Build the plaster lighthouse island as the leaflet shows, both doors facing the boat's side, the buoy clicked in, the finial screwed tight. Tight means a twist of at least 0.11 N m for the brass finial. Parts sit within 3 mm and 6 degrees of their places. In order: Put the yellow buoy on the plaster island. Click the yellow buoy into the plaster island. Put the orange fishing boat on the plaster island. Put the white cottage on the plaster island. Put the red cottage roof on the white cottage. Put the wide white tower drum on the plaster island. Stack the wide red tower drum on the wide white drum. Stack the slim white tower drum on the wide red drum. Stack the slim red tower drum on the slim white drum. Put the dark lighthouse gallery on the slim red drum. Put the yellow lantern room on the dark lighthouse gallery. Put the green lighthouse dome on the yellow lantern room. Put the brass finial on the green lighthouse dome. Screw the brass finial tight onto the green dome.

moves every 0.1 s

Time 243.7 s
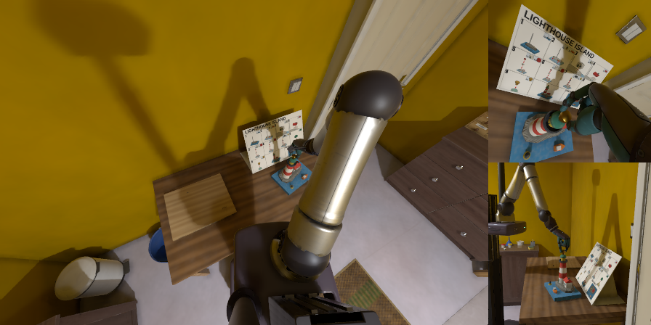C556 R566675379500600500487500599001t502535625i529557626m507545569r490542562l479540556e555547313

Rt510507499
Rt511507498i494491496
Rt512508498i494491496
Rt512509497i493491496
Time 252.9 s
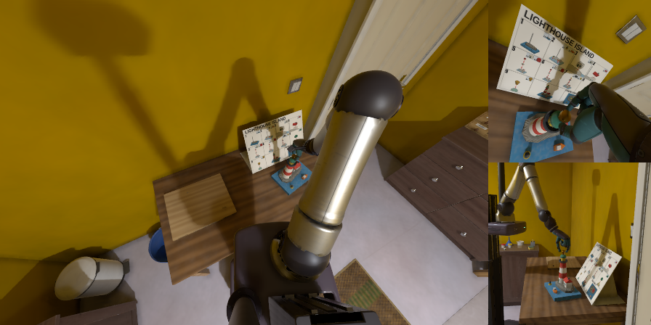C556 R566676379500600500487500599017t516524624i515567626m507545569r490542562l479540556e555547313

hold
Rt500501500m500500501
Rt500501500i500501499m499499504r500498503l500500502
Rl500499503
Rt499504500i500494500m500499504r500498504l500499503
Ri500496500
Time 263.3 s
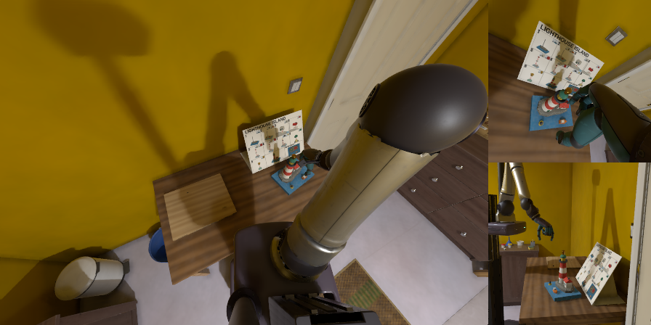C556 R568659351500600500487500599039t515510624i515584625m506543574r490541566l479540559e549532287

hold
hold
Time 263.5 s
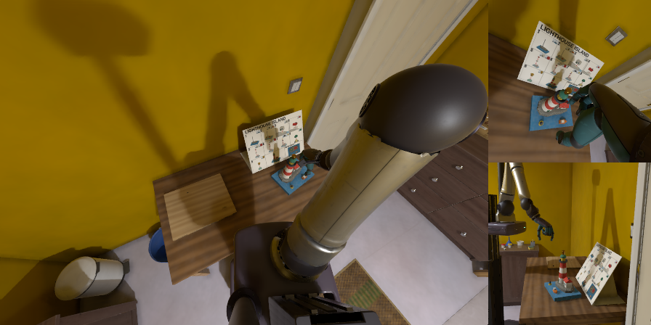C556 R568659351500600500487500599039t515510624i515584625m506543574r490541566l479540559e549532287

R500500499
done
